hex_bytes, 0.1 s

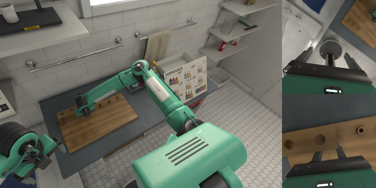R -293 924 543, -13 97 21, 83 0 55, 44. L -270 585 144, 0 100 0, 54 0 84, 110. Base. Camera 957, 6 78 63, 100 -8 0

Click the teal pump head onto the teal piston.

7FD805802800800800EFD800800800800800800000800800800
